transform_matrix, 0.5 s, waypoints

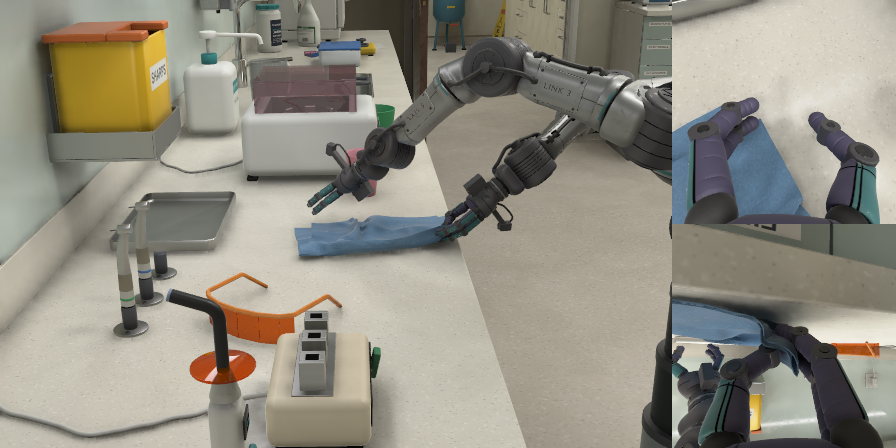R 318 255 21, 44 67 -60, -87 47 -10, 0, tips 0 0 94, 8 0 98, -8 0 98. L 543 308 34, 74 20 -64, 26 -97 0, 34, tips 0 23 96, 8 -22 97, -8 -23 97. Camera -462 1223 474, 69 -65 -33, -69 -72 -2
right matrix: -0.213 -0.875 0.435 0.318 -0.567 0.474 0.674 0.255 -0.795 -0.104 -0.597 0.021; gripper: 0.000; thumb: 0.000 0.000 0.094; index: 0.008 0.000 0.098; middle: -0.008 0.000 0.098
left matrix: 0.618 0.258 0.743 0.543 0.168 -0.966 0.195 0.308 0.768 0.004 -0.641 0.034; gripper: 0.034; thumb: 0.000 0.023 0.096; index: 0.008 -0.022 0.097; middle: -0.008 -0.023 0.097

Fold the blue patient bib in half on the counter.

right matrix: -0.213 -0.875 0.435 0.318 -0.568 0.474 0.674 0.255 -0.795 -0.104 -0.597 0.021; thumb: 0.000 0.026 0.069; index: 0.008 -0.028 0.074; middle: -0.008 -0.027 0.074
left matrix: 0.619 0.258 0.742 0.547 0.168 -0.966 0.196 0.308 0.767 0.004 -0.641 0.021; index: 0.008 -0.023 0.097; middle: -0.008 -0.022 0.097
